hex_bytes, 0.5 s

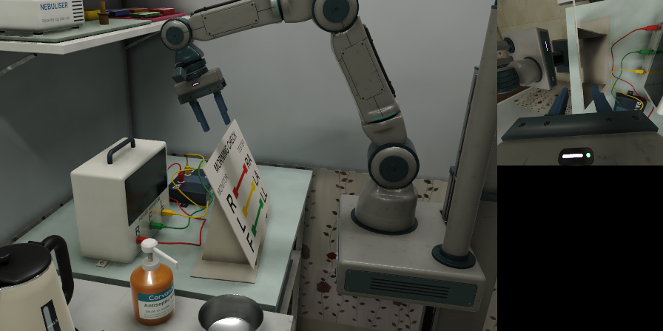R -73 328 1075, 38 92 -5, -91 38 13, 45. Base. Camera 645, 1 38 93, 100 -2 0

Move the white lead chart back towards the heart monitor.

7F76D44E35A4809800966800800800
